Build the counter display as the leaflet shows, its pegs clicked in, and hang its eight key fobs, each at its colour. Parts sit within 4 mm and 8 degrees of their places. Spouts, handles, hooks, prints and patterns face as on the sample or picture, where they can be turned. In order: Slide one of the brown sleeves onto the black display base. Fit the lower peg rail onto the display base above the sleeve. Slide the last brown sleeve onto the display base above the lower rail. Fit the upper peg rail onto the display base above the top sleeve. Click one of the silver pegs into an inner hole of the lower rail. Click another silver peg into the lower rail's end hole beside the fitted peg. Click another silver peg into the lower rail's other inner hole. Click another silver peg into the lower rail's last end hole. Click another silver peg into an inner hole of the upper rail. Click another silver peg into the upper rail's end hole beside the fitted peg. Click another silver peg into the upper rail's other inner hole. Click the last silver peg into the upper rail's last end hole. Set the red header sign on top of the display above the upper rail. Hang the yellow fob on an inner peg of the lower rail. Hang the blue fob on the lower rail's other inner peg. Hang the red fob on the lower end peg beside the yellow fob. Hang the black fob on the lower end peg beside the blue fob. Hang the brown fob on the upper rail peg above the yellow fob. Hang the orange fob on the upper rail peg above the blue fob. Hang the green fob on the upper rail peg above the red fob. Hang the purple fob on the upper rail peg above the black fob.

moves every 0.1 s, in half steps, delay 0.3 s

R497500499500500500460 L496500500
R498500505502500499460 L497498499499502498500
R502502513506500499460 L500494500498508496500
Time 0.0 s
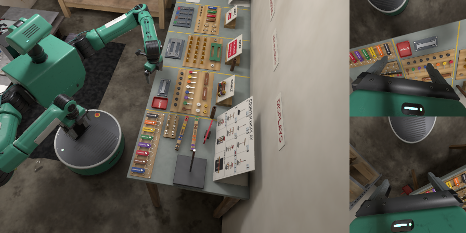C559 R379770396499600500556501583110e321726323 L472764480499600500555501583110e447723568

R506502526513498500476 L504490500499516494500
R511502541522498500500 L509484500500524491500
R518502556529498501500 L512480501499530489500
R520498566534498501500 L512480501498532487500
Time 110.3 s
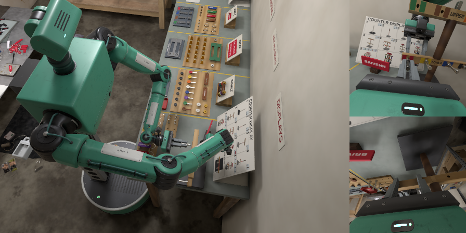C559 R530791371453588508483500401051e490701315 L518790383599498483483502401010e479756476

R496498498 L510498498
R494498498 L510498498
R490498502 L512498498
R488498502 L514498498
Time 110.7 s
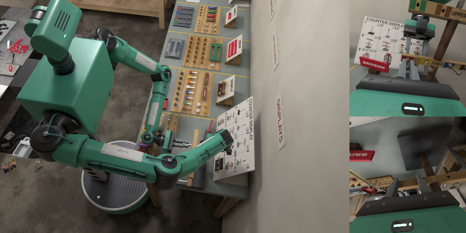C559 R530791371453588508483500401051e490701315 L520790382599498483483502401010e480756476

R484500502 L516496496
R480500503 L520496495
R478500505e502500506 L522496495
R476502507 L524496497
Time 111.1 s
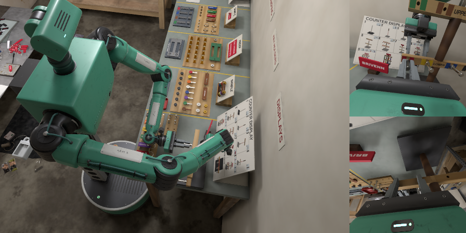C559 R531791371454588509482500402051e490700314 L522790382599498483483502401010e480756476

L524494497
hold
R480504505 L512494500
R486504502 L506494500
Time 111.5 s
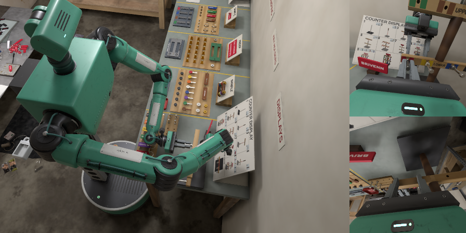C559 R531790371455589509481500402051e490699314 L523790382598498483483502402010e480756475

R492504502 L500494500
R498502502 L496496502
R500500500
hold
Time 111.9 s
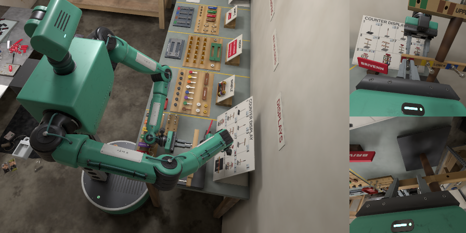C559 R530791371454588509482500402051e490699314 L523790382598498483483502402010e480755475

hold
hold
R504486498 L496498500500500500515
R512468498 L494498500
R518446497500500498500 L480498503
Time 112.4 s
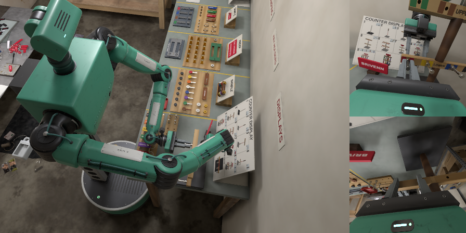C559 R531791371453588508483500401051e490700316 L522790382598498483483502402010e480756476

R518428495498500494500e506454494 L464500507e496504502
R510414496498500486500e503432476 L450502514500500504500
R500408498497500482500e497422464 L445502520502500510500
R494404500497500480500e493422464 L453506527505500518500e492502510
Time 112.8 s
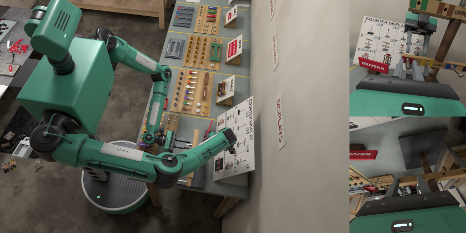C559 R534785370453588508483500401051e491697315 L521790382599498483483502401025e480756476

R492404500495500478500e489424466 L471512535505498526500e491496540
R490416500495500480500e487432470 L483514537505500532500e489492548
R490432502498500484500e487444478 L487514538505500536500e497484548
R490460502498500488500 L489514538507500536500
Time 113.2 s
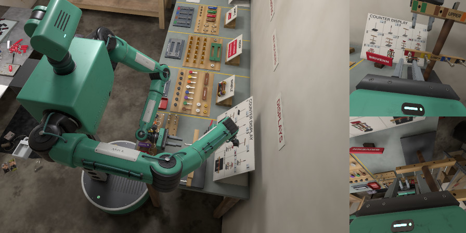C559 R535765370465593506483500401051e490680308 L510791386598506483483503401025e478756480

R490488500498500492500 L489514540507500534500
R490516500500500496500 L487514538505500536500
R488530500 L487514538507500536500
R490528500 L485514538507500536500
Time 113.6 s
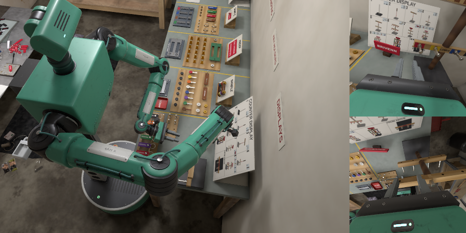C559 R533750371477597504483500401051e487667302 L507795395593532484483502402025e477754490

R494518500 L485512538507498536500
L483512539507500534500
R496500498 L483512541505500534500
R496498498500500498500 L483510541505498536500
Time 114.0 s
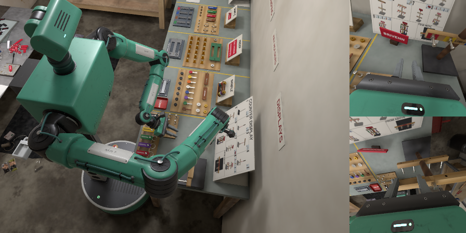C559 R532755371479598504483500401051e487669301 L505798404581557487482502402025e476749500

L483510539507500536500
R498498500 L483510539507500536500
L483512539507500536500
L483510541507500536500
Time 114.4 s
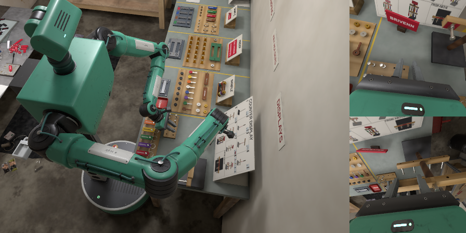C559 R531757371479598503483500401051e487670301 L501801413562578490483501401025e476742509

L481508541507500536500
L479508539507498536500
L481508539507498536500
L481506537507500534500
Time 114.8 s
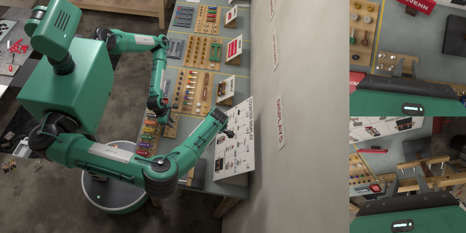C559 R531757371480598503483500401051e487670301 L498803422539592494483501402025e477735516

L483506535507500532500
L487502524505500524500
L490500514502500514500
L492500506
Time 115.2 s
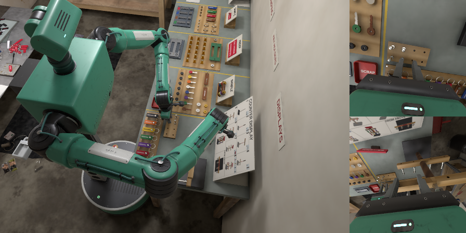C559 R531757371480598503483500401051e487670301 L494805431513599499483501401025e477729520

L496498500500500502500
L498498498
hold
hold
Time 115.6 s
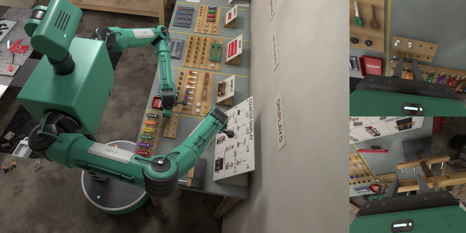C559 R531757371480598503483500401051e487670301 L492806435500600501483501401025e477727522

hold
R498498496
hold
hold
hold
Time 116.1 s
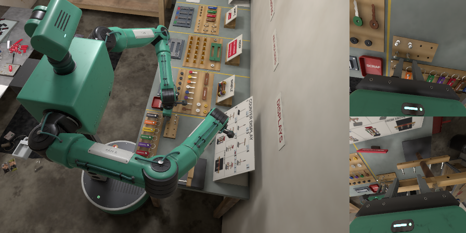C559 R531757371480598503483500401051e487670301 L492806435500600501483501401025e477727522

L498508500
L498522500
L498536498502500500500
L498546498
L498542498
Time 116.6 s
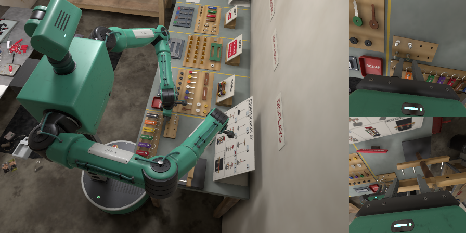C559 R531757371480598503483500401051e487670301 L492807435500600501483501401025e477727522

L498532498
R496498498 L496520498
L498510498
hold
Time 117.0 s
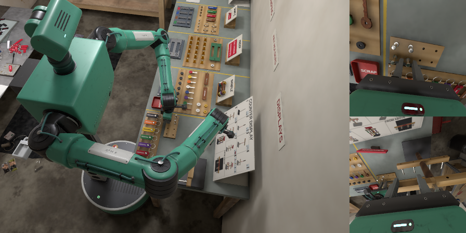C559 R532757371480598503483500401051e487670301 L492816435500600502483502401025e476731520

hold
L498498500500500500476
hold
hold
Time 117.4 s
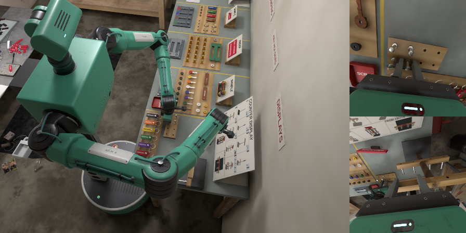C559 R531757371480598503483500401051e487670301 L492819435500600502483502401025e476732519

hold
L498496498
L498484498
L498472496500500498500
L502458484498500490500
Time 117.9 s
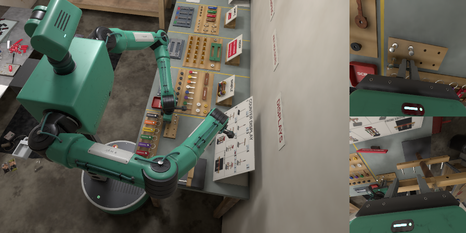C559 R531757371480598503483500401051e487670301 L492819435500600502483502401010e476732519

L507448470497500480500
L511450456495500472500
L512454448495500466500e517510473
L512456446495500464500
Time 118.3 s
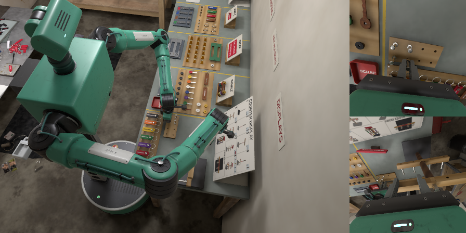C559 R531757371480598503483500401051e487670301 L492814433503600501483501401010e476731520

L512456444493500462500
L512456446493500462500
L512454446495500464500
L510454446495500464500
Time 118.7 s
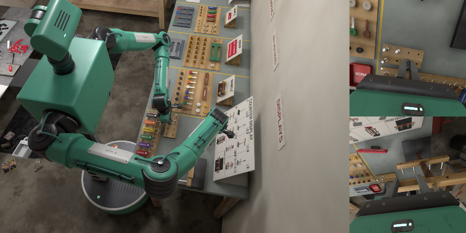C559 R531757371480598503483500401051e487669301 L496803423527596497483502401010e479733515

L510454446493500462500
L512454446493500462500
L510454446495500464500
L510452446495500464500
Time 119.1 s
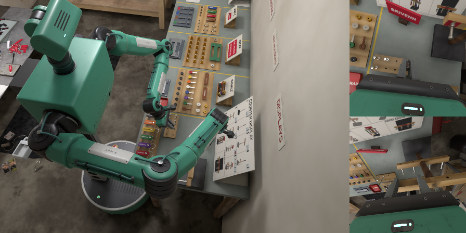C559 R531757371480598503483500401051e487669301 L499794411552585493484502401010e482739505

L510452446493502462500
L510450448493502462500
L508450448493500464500
L506450448493500464500
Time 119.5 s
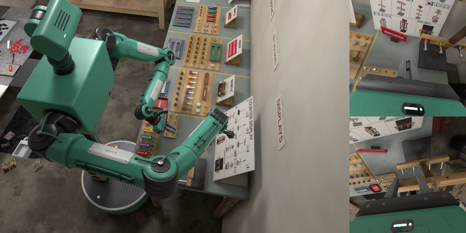C559 R531757370480598503483500401051e487669301 L502784399574567490484502401010e485744493

L506450448495500462500
L506450448495500462500
L508450446493500464500e496518450
L508450448493500464500e479534461
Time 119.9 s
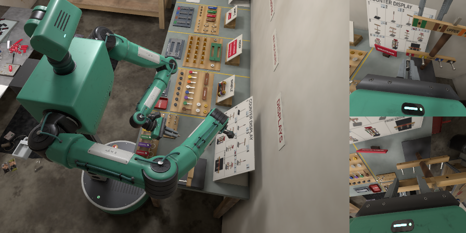C559 R531757370480598503483500401051e487669301 L504773387589543486484502401010e488746480

L509452452493500466500e473534467
L519460461495500472500e479522479
L531474471497500482500e498504486
L533488483500502490500
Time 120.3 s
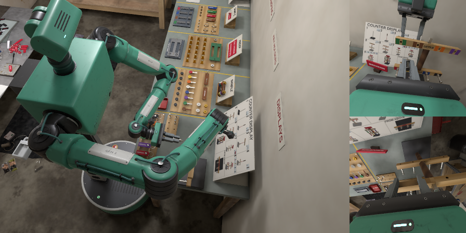C559 R531757370480598504483500401051e487670301 L507762375598516485485502401010e488750468

L530496491
L516498498
hold
hold
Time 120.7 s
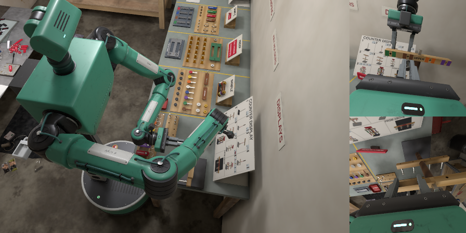C559 R531757370480598504483500401051e487670301 L513756368599500485485502401010e486752464

hold
R496498502 L504500500
R494498504 L510500500
R494498504 L510500500
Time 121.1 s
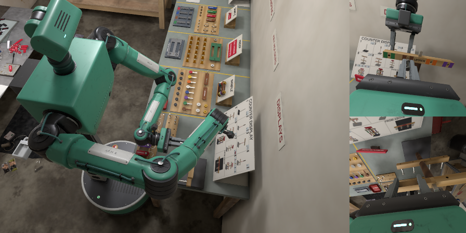C559 R531757370480598504483500401051e487669301 L515756367599500484484502401010e487752465

L506498498
R496498500 L506498498
R494498500 L508498498
R492498500 L512498500
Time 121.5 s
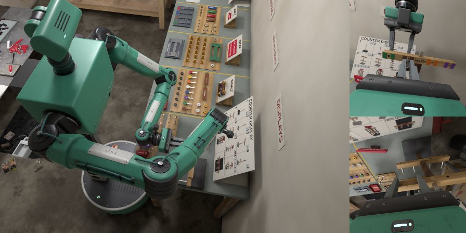C559 R531757371480598504483500401051e487669301 L517756367599500484484502401010e487751465

R490500502 L514498500
R488500502 L514498498
R486500504 L518498497
R486500504 L518498497
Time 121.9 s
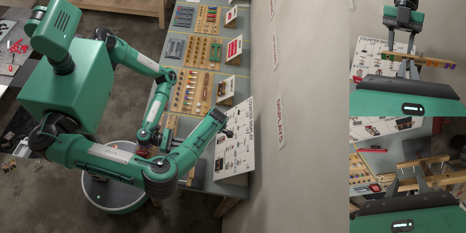C559 R531756371480598503483500401051e487669301 L519756367599500484484502401010e487751465

R482500505 L522498497
Re500498502 L522498497500500500500
hold
R488502504 L516498500
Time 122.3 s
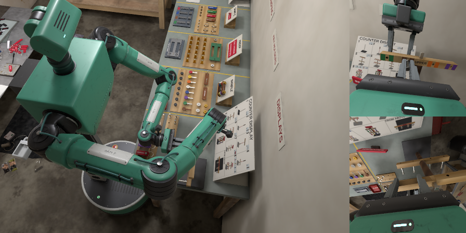C559 R530756371481598503483500401051e487669300 L520756367599500484484502401010e488751465

R494502502 L510498502
R498500502 L504498502
R500500502 L498498502
hold
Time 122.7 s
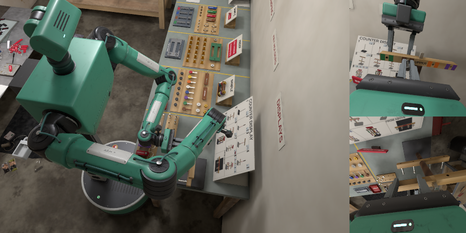C559 R530756371482598503483500401051e487668300 L520756366599501484484502401010e487751464

hold
hold
hold
R498498500
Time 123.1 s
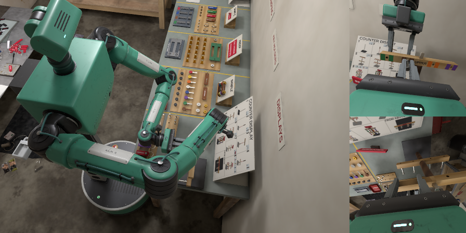C559 R531757371480598503483500401051e487669301 L520756367599501484484502401010e487751465

L496498502
hold
hold
L498498502500500500514
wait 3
L494498500
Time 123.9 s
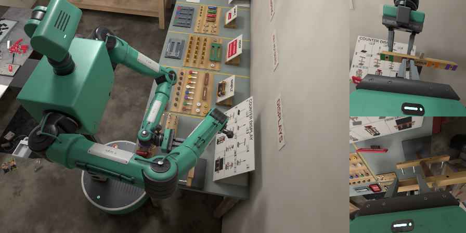C559 R531757371480598504483500401051e487669301 L520756367599501484484502401016e487751465

L480498503
L466500507
L452504515500500504503
L447508524500500510500e472524515
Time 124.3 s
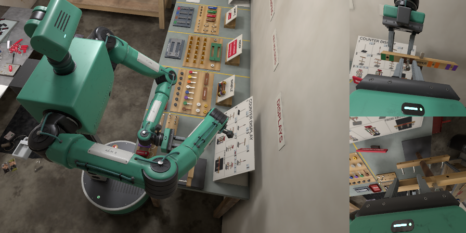C559 R531757371480598504483500401051e487669301 L519756367599501484484502401024e487751465

L459520533503498518500e461532531
L477530543505498526500e467522543
L489536548505500530500
L498540550505500534500
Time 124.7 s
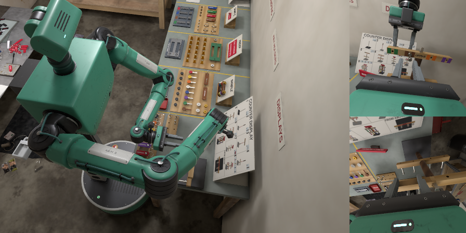C559 R531757371480598504483500401051e487669301 L509758371598507484484502401027e483755467

L498542550507500536500
L495542548507500534500
L495540548507500534500
L496540550507500536500
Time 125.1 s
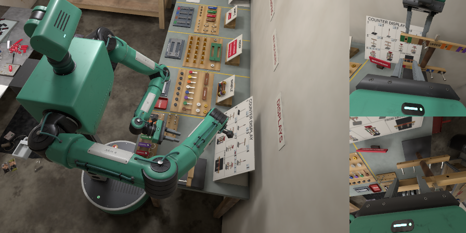C559 R531757371480598504483500401051e487669301 L507767382594531485484502401027e478758477

L496540550505500536500
L496540550505498536500
L494538550507500534500
L494538550507500534500
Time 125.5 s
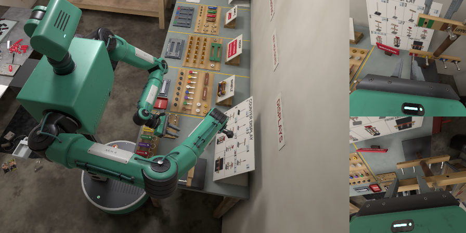C559 R531757371480598504483500401051e487669301 L507776393582556487483502401027e475756489

L494538550507500536500
L494538550505500536500
L494538550505500536500
L492536550507500536500
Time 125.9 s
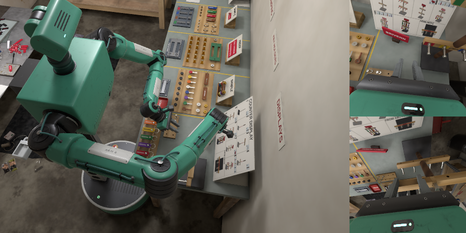C559 R531757371480598504483500401051e487669301 L506785404564576491483502401027e473752500

L491534548507500534500
L491536548507500534500
L492536550507500536500
L492534550507500536500
